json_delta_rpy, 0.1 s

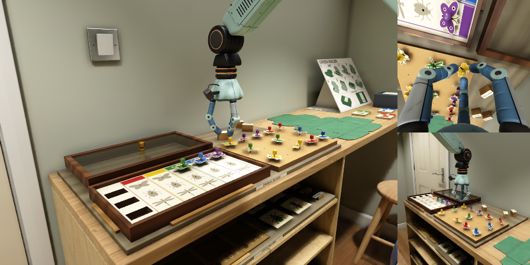R 501 1 85, -1 1 -100, 96 -29 -1, 26, tips 0 -21 146, 18 10 146, -18 10 147. Base. Camera -35 561 291, 74 -62 -27, -65 -76 -3

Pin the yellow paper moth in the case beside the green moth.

{"arm": {"position": {"x": 1.2, "y": -5.0, "z": 0.0}, "rotation": {"roll": -0.1, "pitch": 0.0, "yaw": -0.9}}}
